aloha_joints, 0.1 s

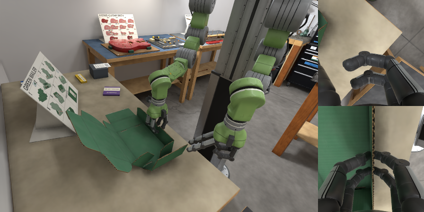R joints -27 -9 52 50 142 117 -12, 451 -5 48, -3 0 -100, -100 0 3, 0, tips 18 -4 145, 18 8 145, -18 7 145, -18 -4 145. L joints 19 -23 64 72 58 -146 -16, 427 316 147, 0 0 -100, -56 83 0, 63, tips 18 -25 95, 18 -104 128, -18 -104 128, -18 -22 98. Torso joints 791. Base. Camera 869 490 611, -54 -63 -56, -80 59 9
[0.328, -0.409, 1.110, 1.251, 1.018, -2.541, -0.286, 0.50, 0.018, -0.025, 0.095, 0.018, -0.104, 0.128, -0.018, -0.104, 0.128, -0.018, -0.022, 0.098, -0.469, -0.149, 0.911, 0.876, 2.471, 2.045, -0.214, 0.00, 0.018, -0.004, 0.145, 0.018, 0.008, 0.145, -0.018, 0.007, 0.145, -0.018, -0.004, 0.145, 0.791, 0.000, 0.000, 0.000]

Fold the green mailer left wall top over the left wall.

[0.275, -0.372, 1.110, 1.223, 1.049, -2.583, -0.388, 0.33, 0.018, -0.008, 0.125, 0.018, -0.070, 0.146, -0.018, -0.070, 0.146, -0.018, 0.007, 0.134, -0.467, -0.142, 0.896, 0.868, 2.481, 2.033, -0.211, 0.00, 0.019, 0.009, 0.137, 0.018, -0.017, 0.130, -0.018, -0.016, 0.130, -0.018, 0.019, 0.131, 0.791, 0.000, 0.000, 0.000]
